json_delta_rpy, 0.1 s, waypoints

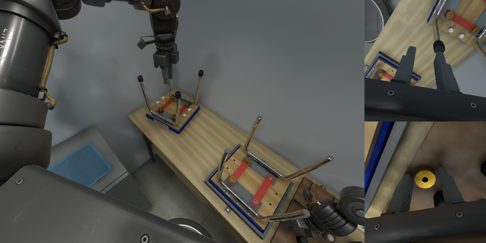R 329 -377 32, 0 0 -100, 30 -95 0, 40. L 601 249 410, 0 -1 -100, 100 -2 0, 29. Base. Camera 123 25 753, 61 21 -76, 32 -95 0

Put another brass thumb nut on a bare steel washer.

{"right": {"position": {"x": 0.0, "y": 0.1, "z": -0.1}, "rotation": {"roll": 0.1, "pitch": 0.0, "yaw": 0.0}, "grip": 0.22}, "left": {"position": {"x": 0.0, "y": 0.8, "z": -0.1}, "rotation": {"roll": 0.4, "pitch": -0.5, "yaw": 0.0}}}
